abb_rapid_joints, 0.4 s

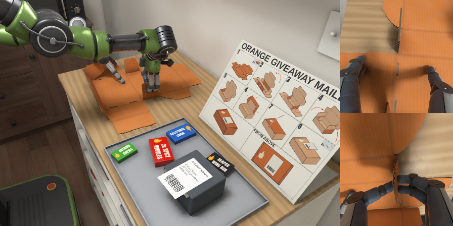R joints -3 39 43 40 -90 93, 637 -123 40, -17 0 -98, 0 -100 0, 0, tips 0 -8 129, 12 9 130, -12 8 130. L joints -9 1 91 38 -63 78, 576 96 19, 51 3 -86, -1 -100 -4, 126, tips 0 76 145, 12 -74 147, -12 -75 146. Torso joints 731. Base. Camera 331 -964 624, 34 71 -62, 90 -43 1
T_ROB_R: MoveAbsJ [-2.6,39.0,42.7,40.3,-89.7,93.2], vmax, fine, tool0;
T_ROB_R: g_MoveTo 0.0;
T_ROB_R: Set_thumb [0.0,-7.6,128.9];
T_ROB_R: Set_index [11.5,8.7,130.3];
T_ROB_R: Set_middle [-11.5,8.2,130.4];
T_ROB_L: MoveAbsJ [-9.1,1.1,90.7,38.3,-62.7,77.7], vmax, fine, tool0;
T_ROB_L: g_MoveTo 126.1;
T_ROB_L: Set_thumb [0.0,75.6,145.3];
T_ROB_L: Set_index [11.5,-74.0,146.8];
T_ROB_L: Set_middle [-11.5,-75.1,145.9];
Set_torso [731.1];
Set_base [0.0,0.0,0.0];

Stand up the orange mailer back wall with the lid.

T_ROB_R: MoveAbsJ [-2.9,28.7,61.6,40.2,-90.2,94.2], vmax, fine, tool0;
T_ROB_R: Set_thumb [0.0,0.4,123.5];
T_ROB_R: Set_index [11.5,0.8,126.5];
T_ROB_R: Set_middle [-11.5,1.7,127.0];
T_ROB_L: MoveAbsJ [-9.9,1.8,87.2,36.8,-61.0,77.6], vmax, fine, tool0;
T_ROB_L: g_MoveTo 118.5;
T_ROB_L: Set_thumb [0.0,66.6,148.3];
T_ROB_L: Set_index [11.5,-73.9,146.9];
T_ROB_L: Set_middle [-11.5,-55.1,151.9];
Set_torso [729.6];
Set_base [0.0,0.2,0.0];
